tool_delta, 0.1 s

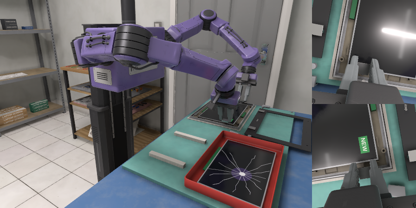R 274 347 792, 23 91 35, 83 1 -56, 23. L 419 346 1012, -23 91 -35, -84 0 54, 23. Base. Camera 400, 0 35 94, 100 1 0

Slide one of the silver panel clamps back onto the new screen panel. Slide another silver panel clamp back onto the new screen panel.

R507443505500500499477 L488557496500500501477 B500500500
